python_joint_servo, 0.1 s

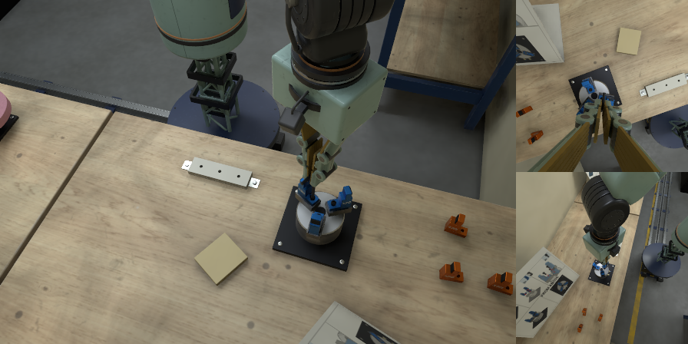R joints 52 41 99 -1 40 67, 524 -626 192, 0 -1 -100, -88 47 0, 4. Torso joints 220. Camera 582 -992 778, -22 48 -85, 95 32 -6
arm.servo_j([0.901, 0.712, 1.730, -0.009, 0.695, 1.167])
arm.gripper.move(0.004)
torso.move(0.220)

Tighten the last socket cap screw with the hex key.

arm.servo_j([0.904, 0.714, 1.727, 0.005, 0.699, 1.524])
arm.gripper.move(0.000)
